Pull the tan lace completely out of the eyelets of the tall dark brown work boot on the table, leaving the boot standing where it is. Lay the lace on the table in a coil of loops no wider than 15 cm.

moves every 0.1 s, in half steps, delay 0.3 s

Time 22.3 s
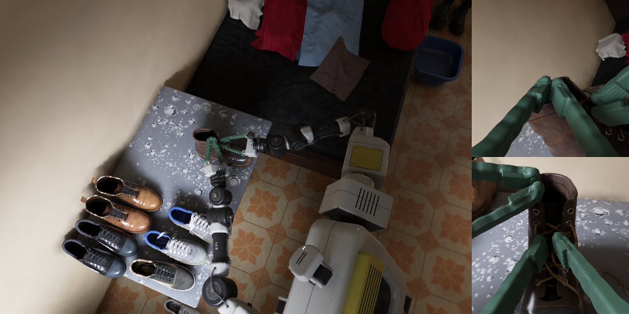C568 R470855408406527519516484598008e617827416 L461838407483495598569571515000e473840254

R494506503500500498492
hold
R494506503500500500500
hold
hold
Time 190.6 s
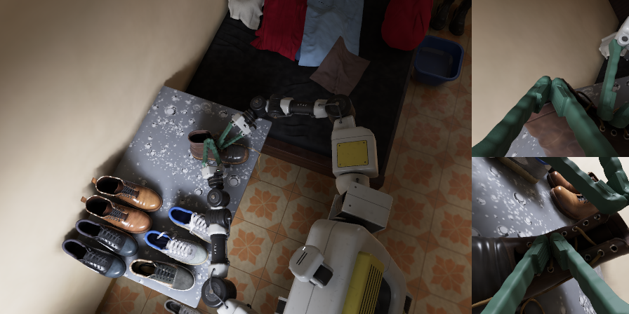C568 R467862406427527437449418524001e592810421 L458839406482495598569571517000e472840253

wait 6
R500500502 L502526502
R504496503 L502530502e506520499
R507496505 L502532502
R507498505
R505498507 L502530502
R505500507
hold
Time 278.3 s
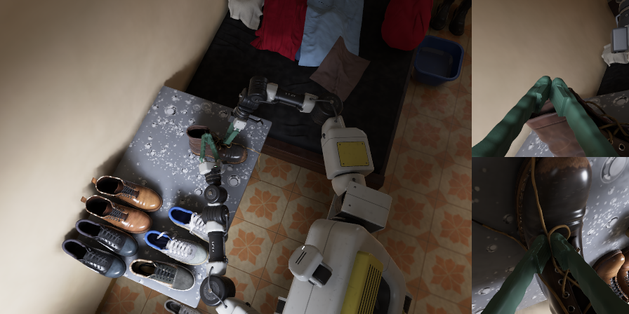C568 R475868415457582463508463408002e578805420 L457830408483492598569570518000e472837254

R503490506e502484500
R503490506e502482500
hold
hold
hold
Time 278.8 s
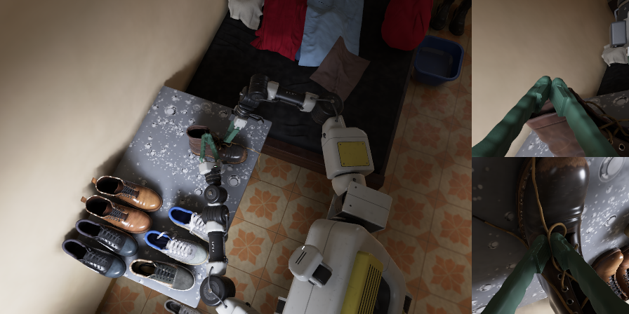C568 R476866416457582463508463408002e578803420 L457830408483492598569570518000e471837254

R500500500
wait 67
R502498500500500502500
R509492495505500509500
R517484490510500517500
R523478487513500523500
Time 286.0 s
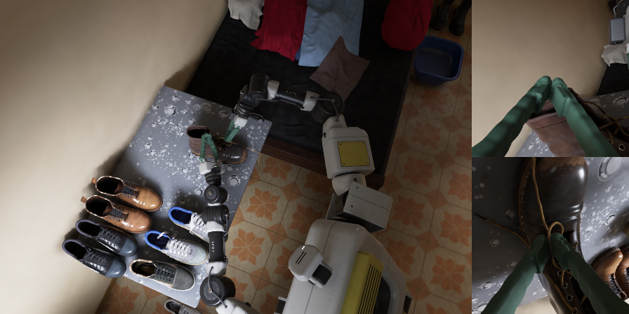C568 R476865417457582463508463408002e578802420 L457830408483492598569570518000e472837254

R525478487513500525500
R524478485513500525500
R522478485513500525500
R523478487513500525500
R525478487513500523500
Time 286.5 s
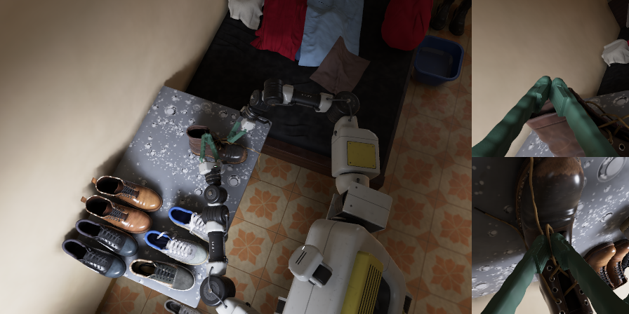C568 R480861414445578471513474404002e595805421 L457830407483492598569570518000e472837254

R525478487513500523500
R523478487513500525500
R522478485513498525500
R523480487511498521500
R513488492506500513500
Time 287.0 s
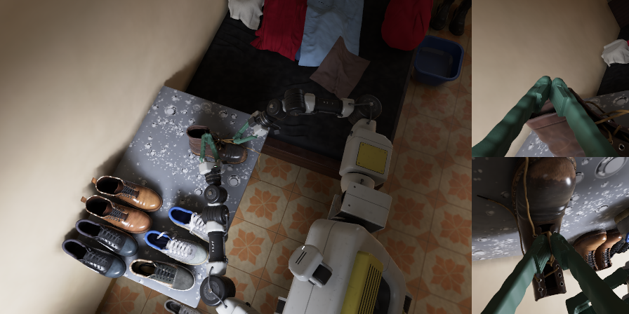C568 R487855411429567481516489402002e616807418 L457830408483492598569570518000e472837254

R506496497
hold
R500500500
hold
hold
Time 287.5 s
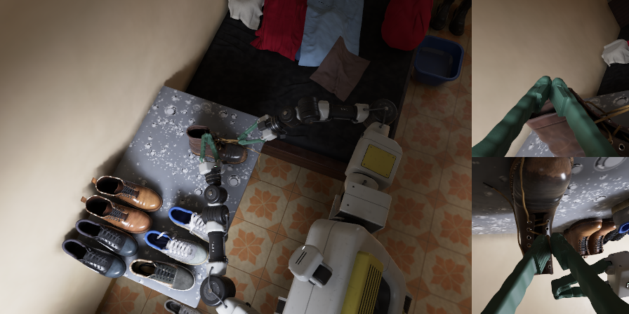C568 R491851408419557486517500401002e629808414 L457830407483492598569570518000e472837254

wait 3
R506500497
R513500494
R517500494
R518498496
R518498496
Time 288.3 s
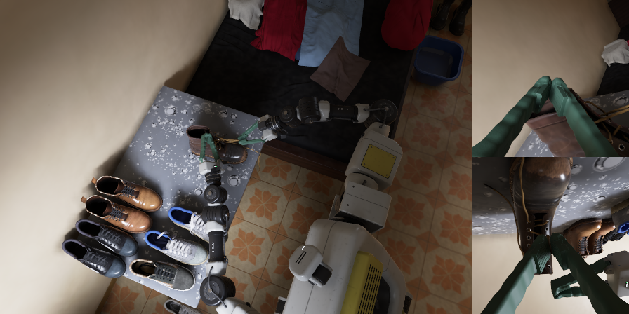C568 R492851408419557486517500401002e629808414 L457830408483492598569570518000e472837254

R519500494
R519498494
R520498496
R519498494
R517498494
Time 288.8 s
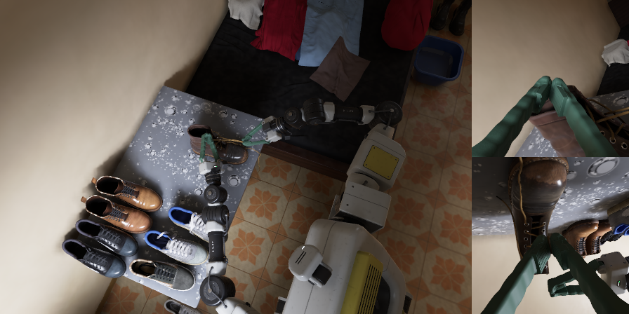C568 R496850406419557486517500401002e634808412 L457830408483492598569570518000e472837254

hold
hold
R502500500
hold
hold
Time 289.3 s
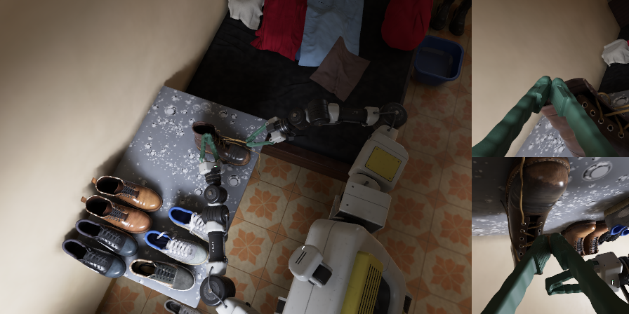C568 R500850405419557486517500401002e638808410 L457830408483492598569570518000e472837254

hold
hold
hold
hold
hold
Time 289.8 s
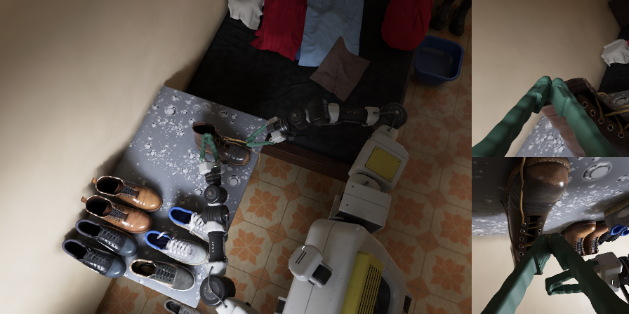C568 R500850405419557486517500401002e638808410 L457830408483492598569570518000e472837254

hold
hold
hold
hold
hold
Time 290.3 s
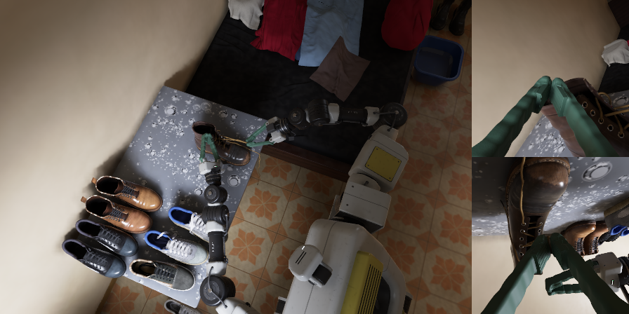C568 R500850405419557486517500401002e638808410 L457830408483492598569570518000e472837254

hold
hold
hold
hold
hold
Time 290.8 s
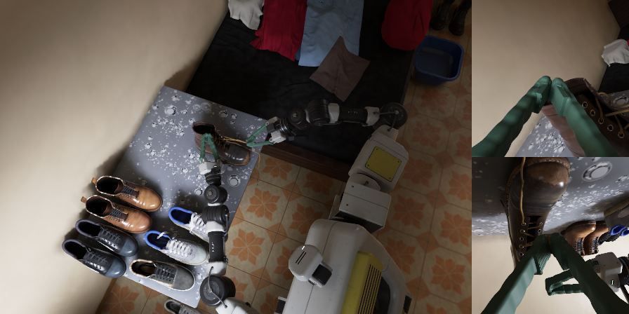C568 R500850405419557486517500401002e638808410 L457830408483492598569570518000e472837254

hold
hold
hold
hold
hold
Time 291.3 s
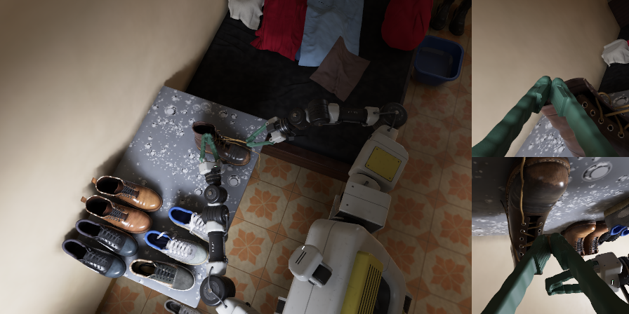C568 R500850405419557486517500401002e638808410 L457830408483492598569570518000e472837254

hold
hold
hold
hold
hold
